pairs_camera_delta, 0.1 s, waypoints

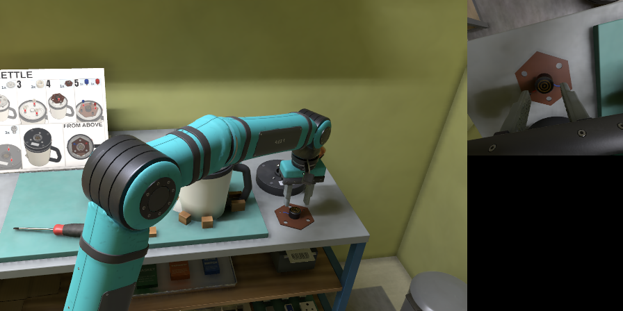R 172 122 1222, -7 84 54, -98 5 -21, 46. Base. Camera 811, 7 -84 -54

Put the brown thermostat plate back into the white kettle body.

position x=+0 y=+7 z=+4 rotation rx=+0.2 ry=+0.1 rz=-0.2 | base forward=+0 left=+0 turn_left=+0.0
